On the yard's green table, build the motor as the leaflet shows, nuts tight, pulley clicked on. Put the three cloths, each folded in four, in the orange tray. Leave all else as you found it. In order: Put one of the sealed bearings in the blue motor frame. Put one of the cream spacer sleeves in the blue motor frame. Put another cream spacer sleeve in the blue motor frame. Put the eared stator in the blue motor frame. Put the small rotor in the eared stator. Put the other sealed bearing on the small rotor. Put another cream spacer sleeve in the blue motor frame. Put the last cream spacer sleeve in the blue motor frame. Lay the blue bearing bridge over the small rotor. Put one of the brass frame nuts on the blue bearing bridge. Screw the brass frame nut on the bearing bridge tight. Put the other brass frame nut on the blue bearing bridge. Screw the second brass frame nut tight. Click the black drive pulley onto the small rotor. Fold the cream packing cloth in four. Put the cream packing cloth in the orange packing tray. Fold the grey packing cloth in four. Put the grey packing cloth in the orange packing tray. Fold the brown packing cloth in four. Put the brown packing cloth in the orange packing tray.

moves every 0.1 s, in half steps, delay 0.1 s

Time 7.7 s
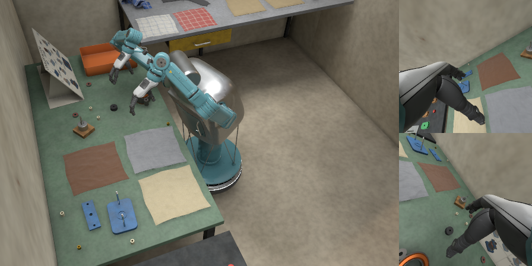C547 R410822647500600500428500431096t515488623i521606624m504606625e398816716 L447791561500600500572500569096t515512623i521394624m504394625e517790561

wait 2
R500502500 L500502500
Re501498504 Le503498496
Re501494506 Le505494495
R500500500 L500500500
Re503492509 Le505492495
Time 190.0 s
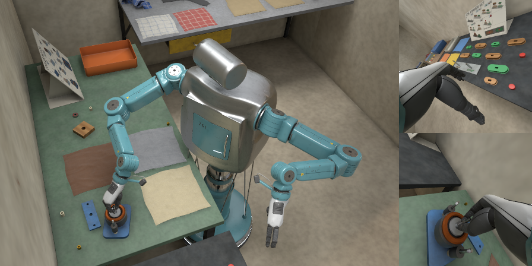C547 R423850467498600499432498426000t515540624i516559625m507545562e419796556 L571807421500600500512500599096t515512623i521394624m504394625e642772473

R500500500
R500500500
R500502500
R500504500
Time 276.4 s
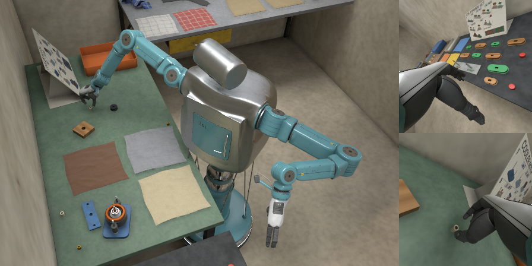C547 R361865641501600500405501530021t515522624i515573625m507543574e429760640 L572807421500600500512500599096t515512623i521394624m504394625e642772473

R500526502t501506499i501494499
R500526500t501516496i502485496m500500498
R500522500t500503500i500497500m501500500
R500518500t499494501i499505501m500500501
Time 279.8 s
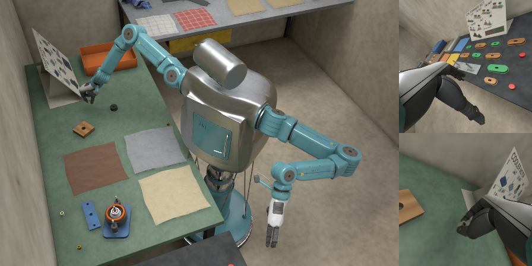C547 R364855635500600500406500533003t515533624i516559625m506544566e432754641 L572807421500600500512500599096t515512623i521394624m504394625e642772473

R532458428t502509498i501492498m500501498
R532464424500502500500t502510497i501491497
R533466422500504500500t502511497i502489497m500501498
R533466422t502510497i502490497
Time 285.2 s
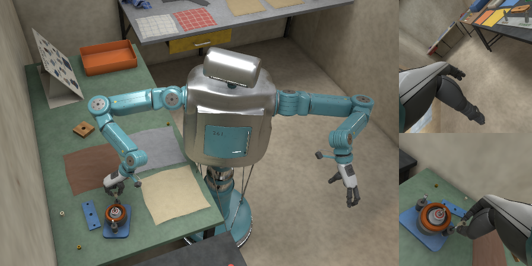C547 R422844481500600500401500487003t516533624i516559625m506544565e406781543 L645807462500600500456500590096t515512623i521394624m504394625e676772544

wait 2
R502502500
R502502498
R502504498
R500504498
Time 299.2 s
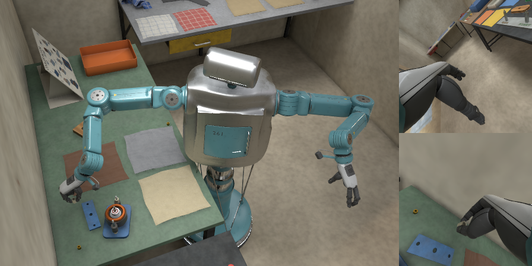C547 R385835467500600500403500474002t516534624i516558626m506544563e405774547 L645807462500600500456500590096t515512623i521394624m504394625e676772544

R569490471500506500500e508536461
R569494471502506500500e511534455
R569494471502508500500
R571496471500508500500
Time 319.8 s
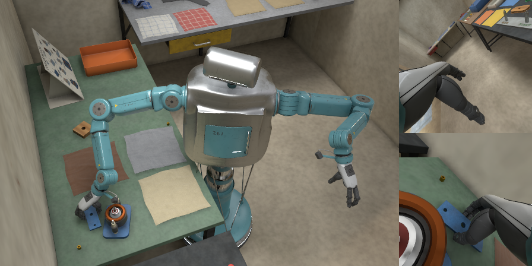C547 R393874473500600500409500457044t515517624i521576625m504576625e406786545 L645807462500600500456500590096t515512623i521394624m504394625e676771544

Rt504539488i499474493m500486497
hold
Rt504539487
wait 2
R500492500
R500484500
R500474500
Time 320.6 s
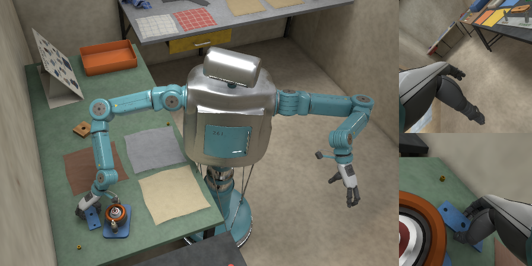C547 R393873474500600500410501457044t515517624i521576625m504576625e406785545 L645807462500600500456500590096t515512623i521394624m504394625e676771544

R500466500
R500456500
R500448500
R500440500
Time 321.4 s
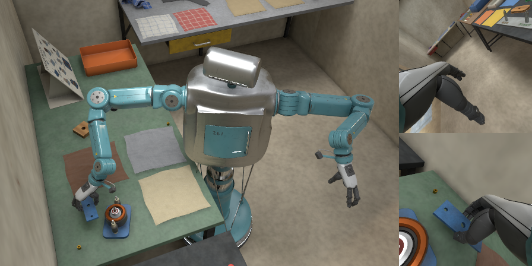C547 R393852474500600500410500457044t515517624i521576625m504576625e405772550 L645807462500600500456500590096t515512623i521394624m504394625e676771544

R507434497500518500500
R521442493500524500500
R536452490500524500500
R551472484500524500500
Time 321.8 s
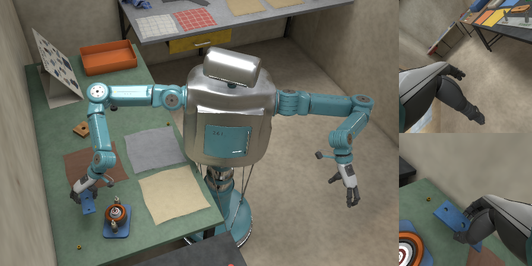C547 R396840473500600500405500470044t515517624i521576625m504576625e405772549 L645807462500600500456500590096t515512623i521394624m504394625e676771544

R558486481500526500500
R555498482500524500500
R547502485500520500500
R541502486500516500500
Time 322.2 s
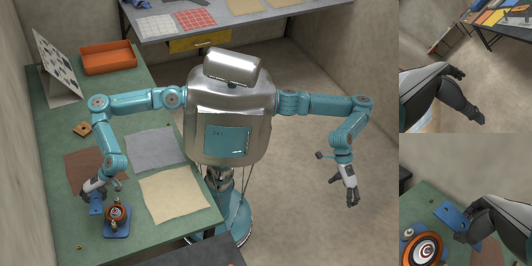C547 R406837469500600500401500485044t515517624i521576625m504576625e406781542 L645807462500600500456500590096t515512623i521394624m504394625e676771544

R534502489502512500500
R526502492500510500500
R517500495500508500500
R509498497
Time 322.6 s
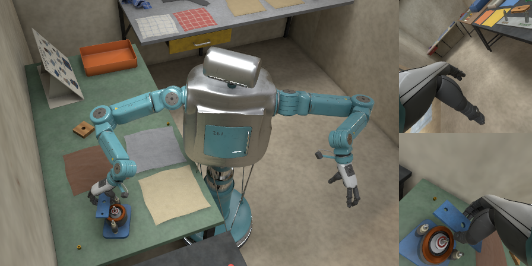C547 R414838467500600500400500495044t515517624i521576625m504576625e409789535 L645807462500600500456500590096t515512623i521394624m504394625e676771544

hold
hold
R504498501t503539487m501486495
R510498500502500500500
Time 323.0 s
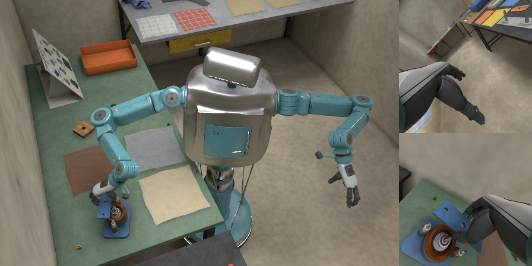C547 R415838467500600500400500497044t515517624i521576625m504576625e410790534 L645807462500600500456500590096t515512623i521394624m504394625e676771544

R521500497
R527502496502500500500
R529504496504500501500
R527508496
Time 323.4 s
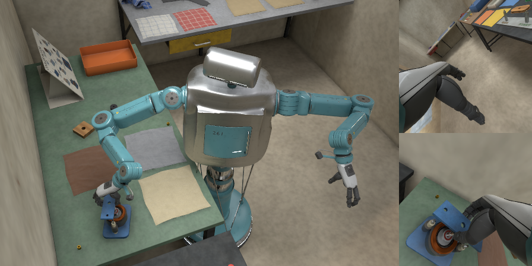C547 R419839466500600501400500497044t515517624i521576625m504576625e411792532 L645807462500600500456500590096t515512623i521394624m504394625e676771544

R521512497502500498500
R514514498502500498500
R508512499
R504510501
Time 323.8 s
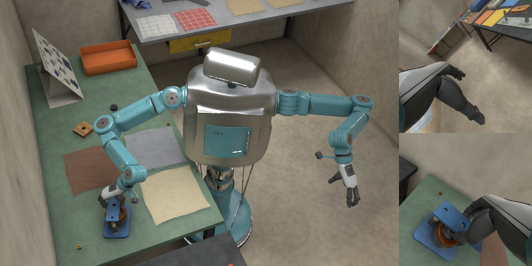C547 R423842466500600503400500497044t515517624i521576625m504576625e413796529 L645807462500600500456500590096t515512623i521394624m504394625e676771544

R500506500
hold
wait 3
R498496502
R495498503498498502500
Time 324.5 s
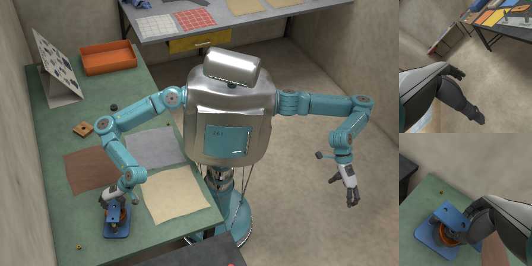C547 R423844466500600503400501497044t515517624i521576625m504576625e413797529 L645807462500600500456500590096t515512623i521394624m504394625e676771544

R495498503
R497500504
R498504500
R500508500e498496500
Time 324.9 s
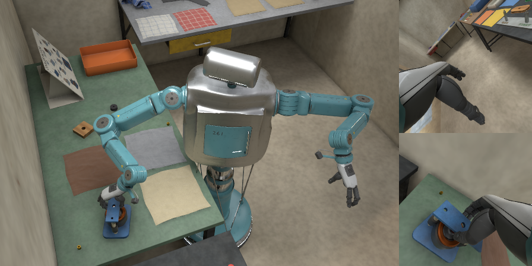C547 R422844466500600502400500496044t515517624i521576625m504576625e413796530 L645807462500600500456500590096t515512623i521394624m504394625e676771544

R500508500
R500504500
R500502500
hold
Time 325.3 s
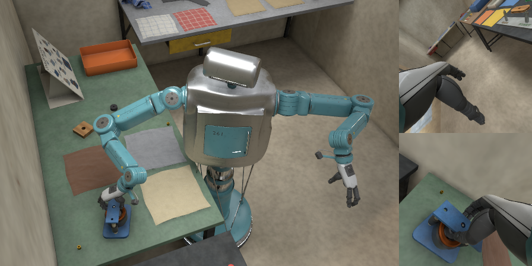C547 R422846466500600502400500496044t515517624i521576625m504576625e412796530 L645807462500600500456500590096t515512623i521394624m504394625e676771544

hold
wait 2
R502498500498500500500
R502500500
R500500502498500500500
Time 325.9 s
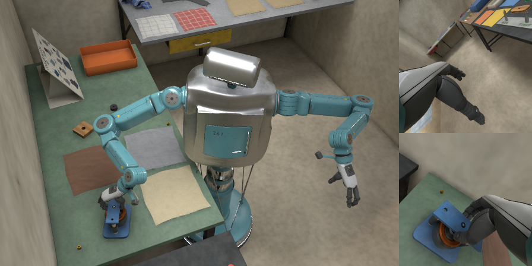C547 R422846466500600501400500496044t515517624i521576625m504576625e412796530 L645807462500600500456500590096t515512623i521394624m504394625e676771544

R500502502
R500504500
R500506500
R500506500
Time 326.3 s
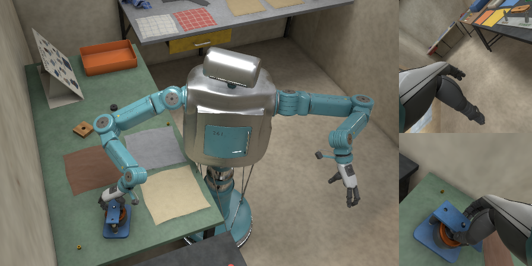C547 R422847466500600501400500496044t515517624i521576625m504576625e412796531 L645807462500600500456500590096t515512623i521394624m504394625e676771544

R502506500
R502508500
R500510500
R500510500
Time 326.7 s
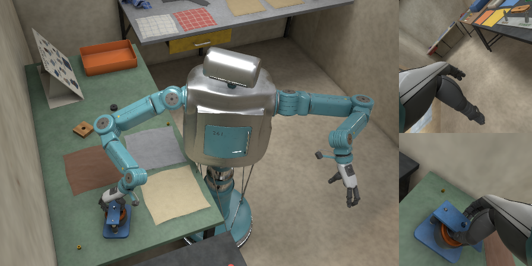C547 R422849466500600501400500496044t515517624i521576625m504576625e413797531 L645807462500600500456500590096t515512623i521394624m504394625e676771544

R500508500
R502504500
R502506500
R500508500
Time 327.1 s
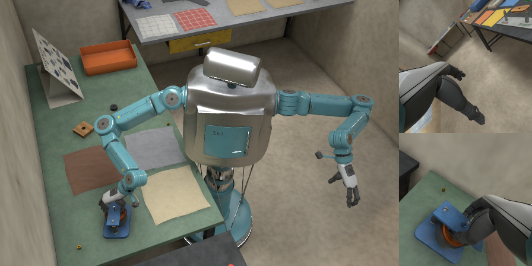C547 R422851466500600501400500496043t515517624i521576625m504576625e413797531 L645807462500600500456500590096t515512623i521394624m504394625e676771544

R500496500
hold
hold
hold
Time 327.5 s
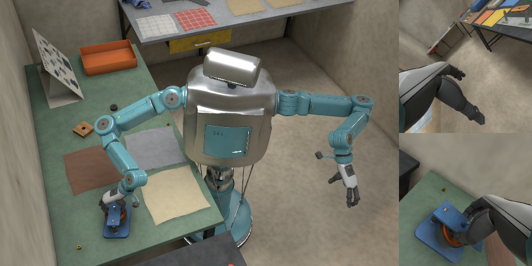C547 R422851466500600501400500496043t515517624i521576625m504576625e413798531 L645807462500600500456500590096t515512623i521394624m504394625e676771544

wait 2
R500498500t504544483i499470491m500484495
R500502502t505548480i499468489m500482494
R500508502t505549479i500467489
R500512502m501482494
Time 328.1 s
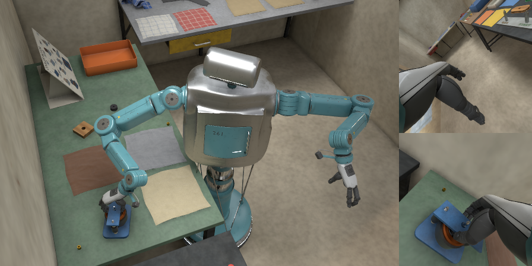C547 R422851466500600500400500496043t515518624i520575625m503576624e413798531 L645807462500600500456500590096t515512623i521394624m504394625e676771544

hold
R500508500
R500508500
hold
hold
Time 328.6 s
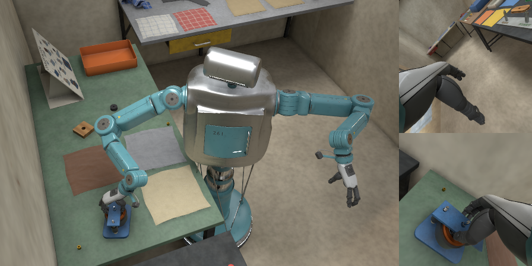C547 R422852466500600500400500497043t515517624i524575625m505576624e413798531 L645807462500600500456500590096t515512623i521394624m504394625e676771544

hold
R500510500
hold
R500508500
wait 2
R500510500t506549479
R500514500
R500520500498498500500
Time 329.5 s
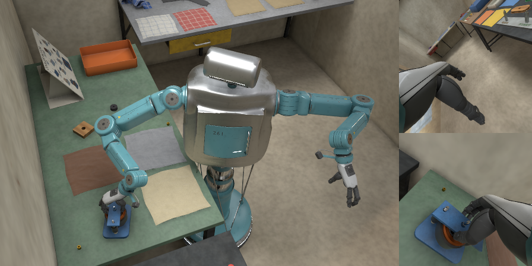C547 R422852466500600500400500497043t516517624i524575625m505576624e413798531 L645807462500600500456500590096t515512623i521394624m504394625e676771544

R500522502
R500522502
R500524500500500498500
R502524500
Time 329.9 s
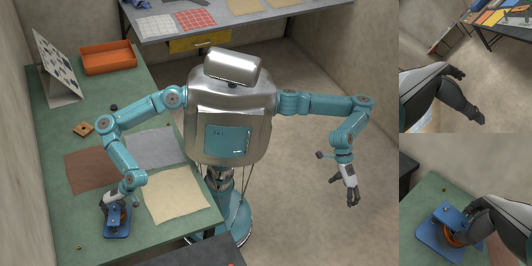C547 R422852466499600498400499496043t516517624i524575625m505575624e413798531 L646807462500600500456500590096t515512623i521394624m504394625e676771544

R502526502500498498500t505550479m500483496
R502526502500498498500
hold
R502524502
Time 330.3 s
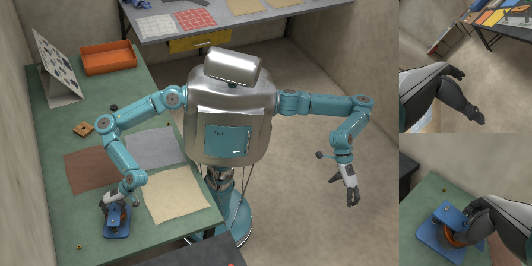C547 R422853466500600497400500496043t515517624i524575625m504575624e413798532 L646807462500600500456500590096t515512623i521394624m504394625e676771544

R502526500
hold
R502526502502498498500
hold
hold
R502528502
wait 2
R502524500504498499500t503537488i496477493m500488497
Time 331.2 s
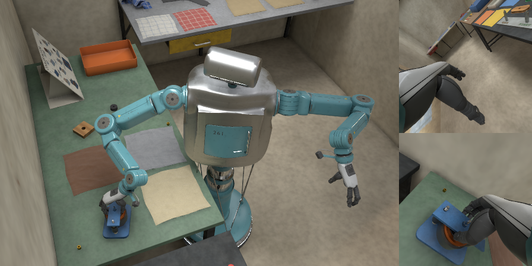C547 R422853466500600496400500497043t515517624i524575625m504575624e412798532 L646807462500600500456500590096t515512623i521394624m504394625e676771544

R502520500506498499500t501511498i499493499m500496499
R502518500508498499500t500499500i501500500m500501500
R502514502t500499500i502501500
R502514502504500499500t500499500i501502500m500502500
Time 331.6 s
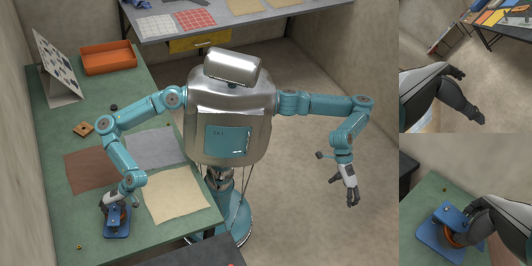C547 R422853466500600499400500496047t515514624i524576625m504577624e413798531 L645807462500600500456500590096t515512623i521394624m504394625e676771544

Rt500499500i500503500m500502500
R502512500t500494500i500507501m500507501
R502508502t500488500i498514501m500512501
R502496502t501485500i498519500m500516501
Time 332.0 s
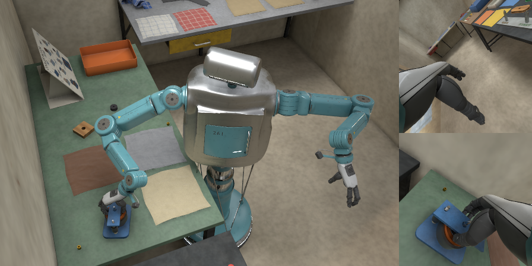C547 R422853466500600499400500496057t515510624i524581626m504583625e413798531 L645807462500600500456500590096t515512623i521394624m504394625e676771544

R500480502t501487500i497518499m500515500
R500458500502500500500t500498500i498505499m500508499
R500446500t500503500i499495500m500499500
R500446500t500505500m500494500
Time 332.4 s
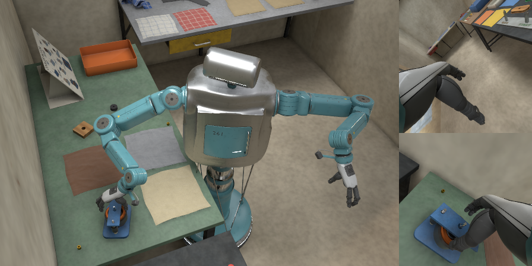C547 R422847466500600501400500496081t515500624i521596625m504596625e413797531 L645806462500600500456500590096t515512623i521394624m504394625e676771544

R500450500m500494500
R500460500i500498500m500496500
R500474500e494482499
R500488500
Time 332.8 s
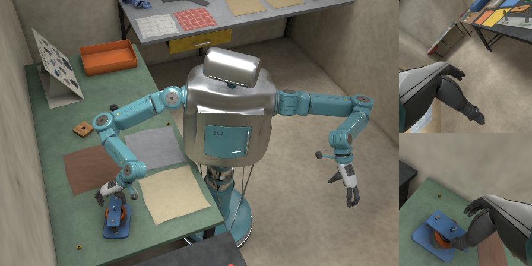C547 R422837466500600501400500496071t515504624i521590625m504590625e411793530 L645806462500600500456500590096t515512623i521394624m504394625e676771544

hold
hold
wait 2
R495500493500498500500t500495500i500505500m500505500
R488500488500496500500t500490500i500510500m500510500
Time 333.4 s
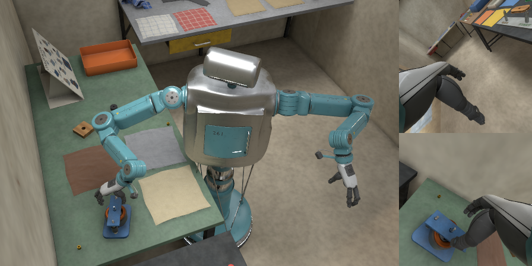C547 R422836466500600501400500496071t515504624i521590625m504590625e411792530 L645807462500600500456500590096t515512623i521394624m504394625e676771544

R480498483500492500500
R475498478500490500500t500495500
R468498471500490500500
R463500464498488500500
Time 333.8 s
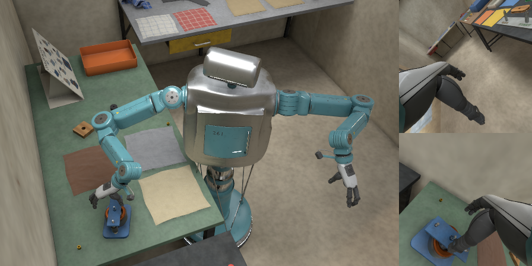C547 R418836462500600501400500490090t515494624i521599625m504599625e411791530 L645807462500600500456500590096t515512623i521394624m504394625e676771544

R456504459498484500500
R449508453498482502500
R447512453500480502500
R446518455500480500500
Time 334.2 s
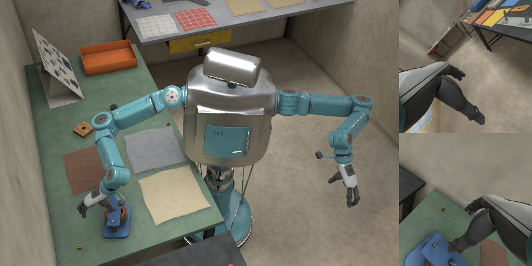C547 R408837453500600501402500479090t515494624i521599625m504599625e411791528 L645807462500600500456500590096t515512623i521394624m504394625e676771544

R448522455498482500500
R450526458498482500500
R453526462498482502500
R459524467498486502500
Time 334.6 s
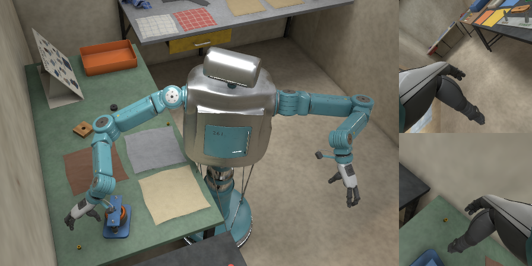C547 R397842443501600501406501465090t515494624i521599625m504599625e413792526 L645807462500600500456500590096t515512623i521394624m504394625e676771544

R468520473498488500500
R475516478498490500500
R480512483498492502500
R486510488500494502500
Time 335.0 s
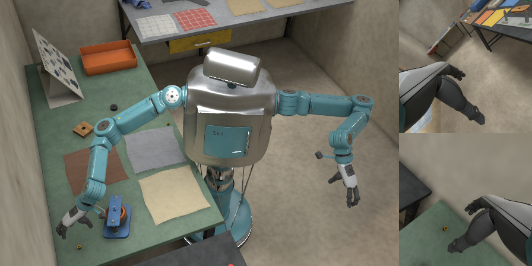C547 R390846438501600500410500457090t515494624i521599625m504599625e415794522 L645807462500600500456500590096t515512623i521394624m504394625e676771544

hold
hold
R500500500
hold
hold
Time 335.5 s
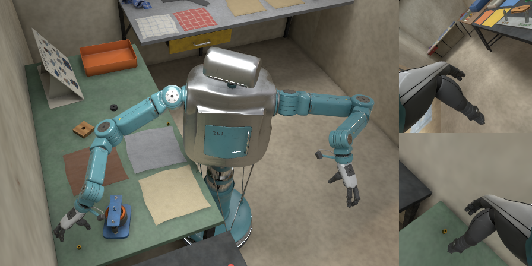C547 R389846437500600500410500456090t515494624i521599625m504599625e416795521 L645807462500600500456500590096t515512623i521394624m504394625e676771544

Rt500499500i499501500m500494500
Rt500497500i497503500m500473493
Rt500495499i496505499m501451472
Rt500495499i495504499m502454457
Ri497502499m502474462
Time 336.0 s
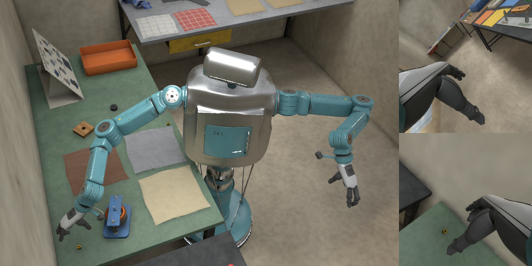C547 R389846437500600500410500456073t515490624i517604624m505552599e416795521 L645807462500600500456500590096t515512623i521394624m504394625e676771544

Rm501492479
Rm500498492
Rm500499494
Rt500502501i500498501
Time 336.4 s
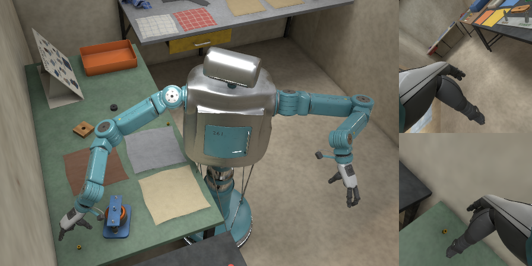C547 R389846437500600500410500456072t515488623i516605624m506544578e416795521 L645807462500600500456500590096t515512623i521394624m504394625e676771544

R500502500t500508501i499493501
R500504500t500512501i499489501
R500508500t500513501i500488501
R498510498i500492499
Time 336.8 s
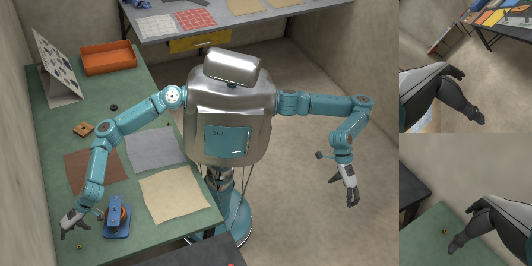C547 R389847437500600500410500456055t515499625i515593626m506543574e416795521 L645807462500600500456500590096t515512623i521394624m504394625e676771544

R498512498t500505499i500492499
R500514500t500503498i500490499
R500518500t500507499i500488500
R498520500t500510500i500487500
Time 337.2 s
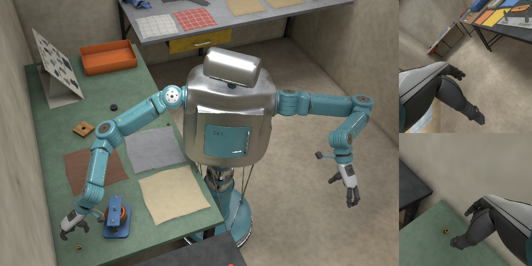C547 R389850436500600500410500456041t515506624i515581625m506543574e416796521 L645807462500600500456500590096t515512623i521394624m504394625e676771544

R498520498t500511500i500495500
R498520500t500511500i500495500
R498520500t500509500i500496500
R498520500t500508499i501487498m500500499
